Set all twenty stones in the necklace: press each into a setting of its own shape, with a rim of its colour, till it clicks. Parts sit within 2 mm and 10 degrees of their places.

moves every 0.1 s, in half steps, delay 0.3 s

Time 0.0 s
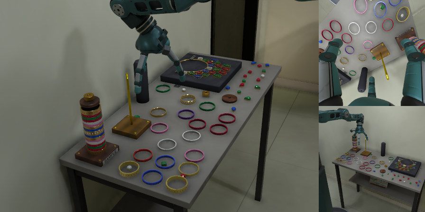C529 R491627528500600500400500508148t500416653i573542653m427542653e526550495

hold
R493518512500502510500t500506500i495497500m505497500
R482548529501504524500t500512500i490494500m510494500
R478576544503512538500t500511500i490494500m510494500
R480564538501516534500t500509500i491495500m509495500
R491532521t500506500i491495500m509495500
Rt500505500i491495500m509495500
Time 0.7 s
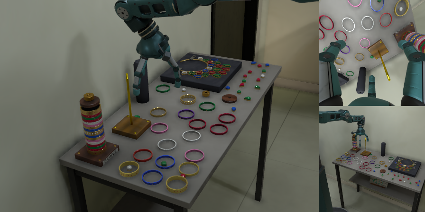C529 R487636533485599501402485512130t500427653i563537653m437537653e529553499

R498500499502500501500t500505500i491495500m509495500
Rt500507500i491495500m509495500
Rt500508500i490494500m510494500
Rt500508500i490494500m510494500
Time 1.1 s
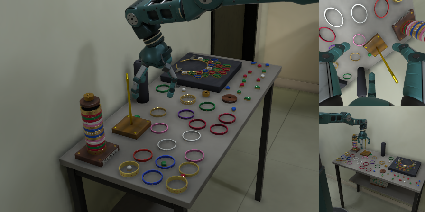C529 R486641536477597502404477516109t500434653i553531653m447531653e531555500

Rt500508500i490494500m510494500
Rt500508500i490494500m510494500
Rt500508500i489494500m511494500
Rt500510500i489494500m511494500
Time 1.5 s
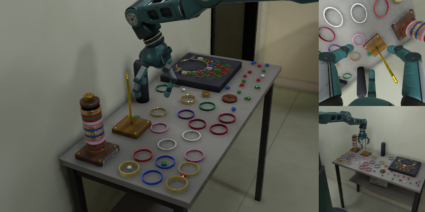C529 R486641536477597502404477516084t500444653i541524653m459524653e531555500

Rt500512500i489493500m511493500
Rt500512500i495497500m505497500
Rt500513499i495497499m505497499
Rt500513499
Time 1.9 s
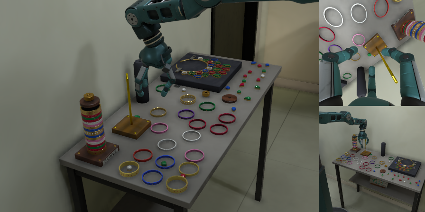C529 R486640536477597502404477516056t500457653i528516653m472516653e531555500

Rt500504498i492495497m508495497
Rt500509496i483490493m517490493
R500498500t500503501i500500501m500500501
R500490500t500506499i497498499m503498499e500490500
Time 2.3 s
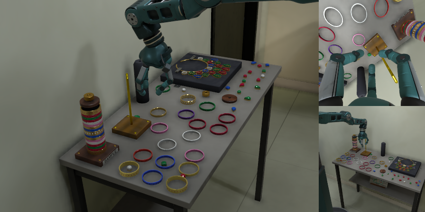C529 R486640536477597502404477516040t500471652i524514652m476514652e531555500

R500474500t500496502i509505503m491505503e500474500
R501458498t500498501i506503502m494503502e499454502
R501450498e499448502
R501452498e500452500
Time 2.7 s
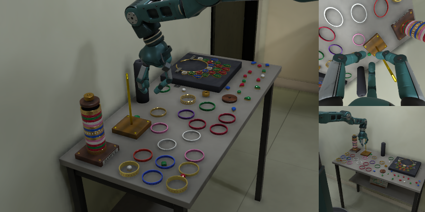C529 R486638536477597502404477516026t500475651i517510650m483510650e531552501

R501462498e503466500
R500480500
R500494500
hold
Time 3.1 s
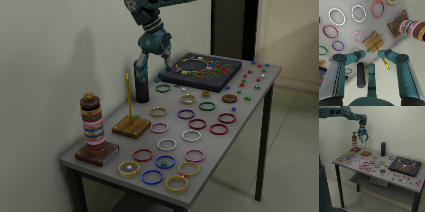C529 R486628536477597502404477516036t500473652i523513652m477513652e531542501

hold
hold
hold
R500500500
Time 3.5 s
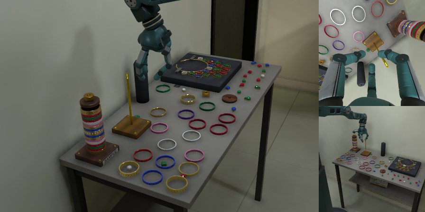C529 R486627536477597502404477516036t500473652i523513652m477513652e531541501

R499504502499502502500
R499512504496506505500
R499520507497508508500
R501526508495510509500
R504532511494512513500e524552509
R504536511493514515500e532562505
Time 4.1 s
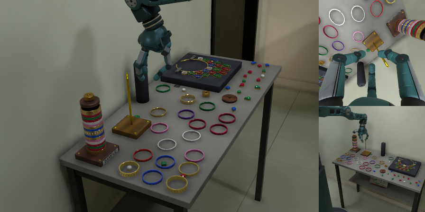C529 R486629536475597501405475519036t500473652i523513652m477513652e532546501

R507536511492516517500e540568501
R511536509492518519500e543578501
R513534506491518521500
R520532501490516523500
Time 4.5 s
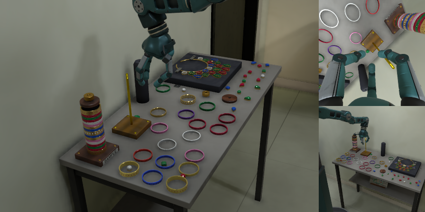C529 R486636538466594500410467529036t500473652i523513652m477513652e539558502

R524528496491514524500
R527522491493514522500
R527516488494514521500
R527510486494512521500
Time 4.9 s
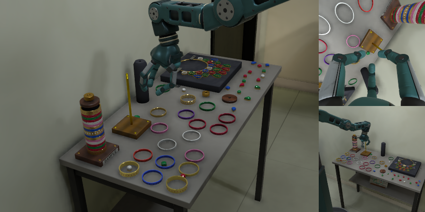C529 R488642539454589499419458541036t500473652i523513652m477513652e547570501

R526506483492508519500
R526502483495508516500
R524498483496506515500
R520498485497504510500
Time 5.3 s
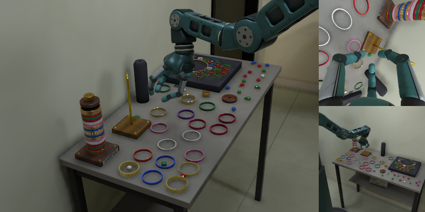C529 R495645536439579500432448552036t500473652i523513652m477513652e561588494

R514498488497502508500
R508498493499502504500
hold
hold
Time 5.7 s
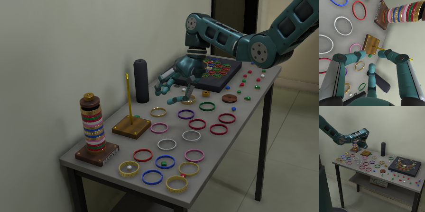C529 R499645533432574500439444555036t500473652i523513652m477513652e567593490

hold
R513500493493522499500
R530500485483546499500
R541500477476562499500
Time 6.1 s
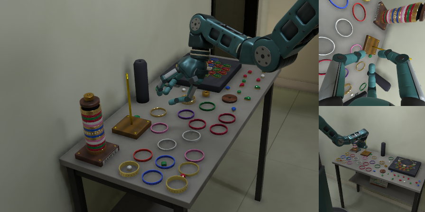C529 R500645532431572501440443556036t500473652i523513652m477513652e569595489

R546498475474568497500
R550496476471570498500
R551492477468570498500
R553490475467570500500
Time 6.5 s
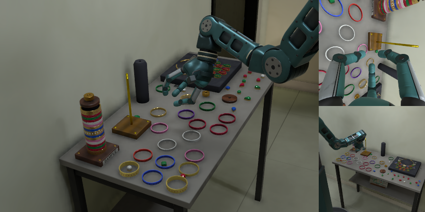C529 R507645529436575517469454583036t500473652i523513652m477513652e577602480

R554490477469570501500
R558488475468570505500
R560486473468572508500
R561486472470572512500
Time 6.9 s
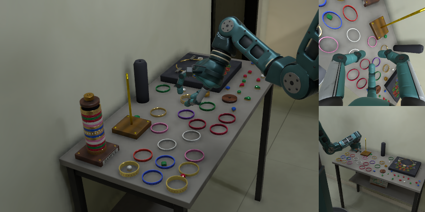C529 R519643524449581529516475596036t500473652i523513652m477513652e586607469

R562486473472572513500
R562484473474574517500
R560484473477572520500
R549488477482560519500
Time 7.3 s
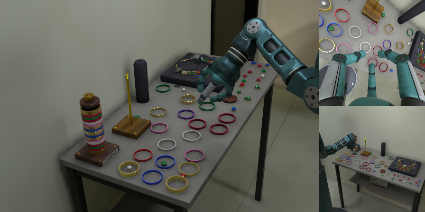C529 R532640519459584535564499577036t500473652i523513652m477513652e595610455

R535492485489542514500
R518496494495522506500
R506500499499508502500
hold
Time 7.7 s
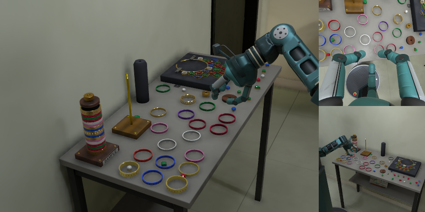C529 R543637514465585540589517542036t500473652i523513652m477513652e602609439

hold
hold
B500500496
B500500488
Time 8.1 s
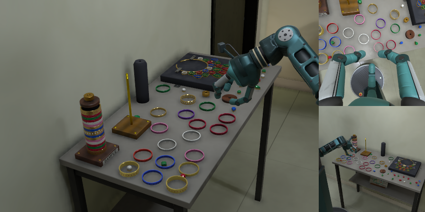C529 R544637514466585540590518539036t500473652i523513652m477513652e602609438

B500500479
B500500471
B500500463
R502498501 B500500455
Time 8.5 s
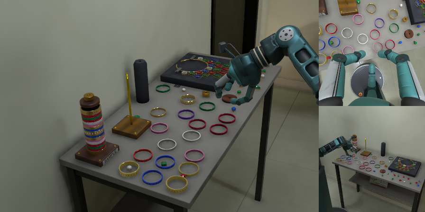C529 R546637516467585542592518536036t500473652i523513652m477513652e602609438

B500500448
B500500441
B500500436
B500500431
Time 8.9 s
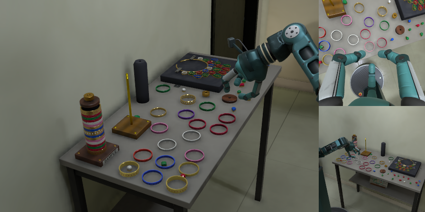C529 R555637525472585545595518524036t500473652i523513652m477513652e601609441

B500500426
R502500501 B500500422
B500500419
B500500416
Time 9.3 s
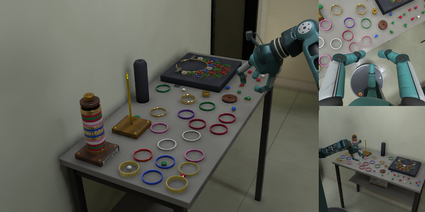C529 R572637536482585550598518504036t500473652i523513652m477513652e600609444

B500500416
B500500416
B500500416
R500500500500502500500 B500500417
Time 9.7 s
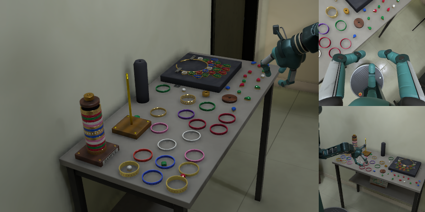C529 R592637544493585553597518483036t500473652i523513652m477513652e599609448

B500500419
B500500423
B500500428
B500500432
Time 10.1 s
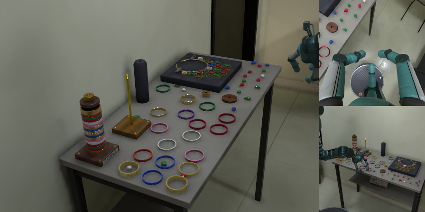C529 R619637547508585552588518457036t500473652i523513652m477513652e600609453

B500500437
R498500501 B500500443
B500500450
B500500457
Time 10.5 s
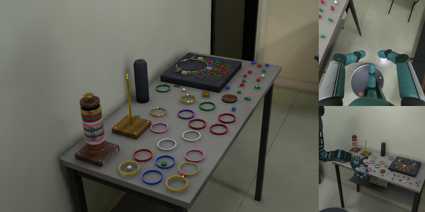C529 R639637545519585550578518440036t500473652i523513652m477513652e601609457

B500500466
R500500500500498500500 B500500473
B500500482
R498500501 B500500490
